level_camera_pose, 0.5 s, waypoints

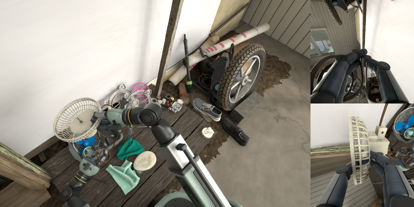R -183 663 362, -88 47 13, 46 88 -5, 0, tips 0 8 140, 12 21 150, -12 21 150. L -172 890 357, 48 -17 86, -88 -7 48, 0, tips 0 -4 142, 12 4 144, -12 3 144. Camera 1340, 7 82 56, 100 -8 0
R454666340412547513546588495000t500500500i500500500m500500500 L457723339548483586412493548000t500500500i500500500m500500500

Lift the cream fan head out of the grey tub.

R455664340412545513545589496000t500517485i500461480m500461480 L457726339548484586413495548000t500472478i500524484m500521486
